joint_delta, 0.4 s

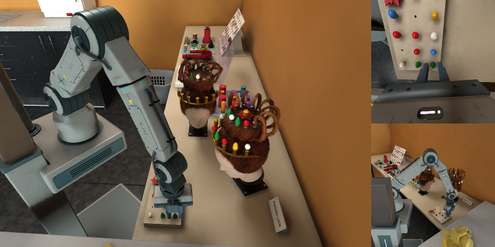R joints 85 43 0 114 0 23 -131, 99 -458 -10, 0 0 -100, 72 -70 0, 24. Torso joints 518. Base. Camera -176 -779 674, 57 55 -61, 68 -74 -2

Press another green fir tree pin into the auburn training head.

R500508500500499492501500 B500500500
